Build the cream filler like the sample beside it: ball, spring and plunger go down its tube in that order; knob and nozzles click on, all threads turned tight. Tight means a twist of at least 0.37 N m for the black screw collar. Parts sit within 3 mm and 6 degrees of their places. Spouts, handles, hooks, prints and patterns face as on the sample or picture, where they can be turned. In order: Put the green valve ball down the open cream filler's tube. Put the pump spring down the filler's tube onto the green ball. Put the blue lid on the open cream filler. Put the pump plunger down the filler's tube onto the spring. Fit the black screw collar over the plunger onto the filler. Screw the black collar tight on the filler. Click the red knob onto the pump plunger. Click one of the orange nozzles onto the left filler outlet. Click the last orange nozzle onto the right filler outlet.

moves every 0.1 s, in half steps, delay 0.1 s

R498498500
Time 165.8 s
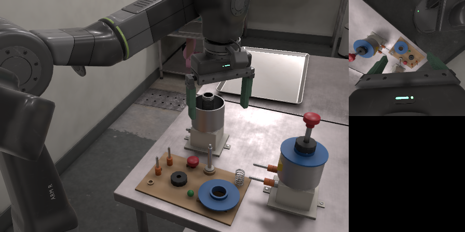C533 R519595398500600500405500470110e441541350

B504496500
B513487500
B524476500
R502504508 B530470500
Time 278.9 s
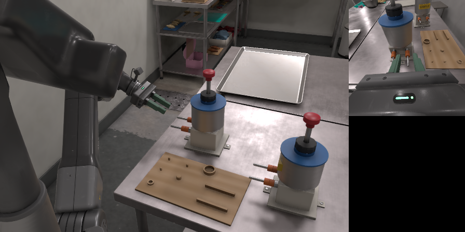C533 R488662509583543464460500408033e435591452

done
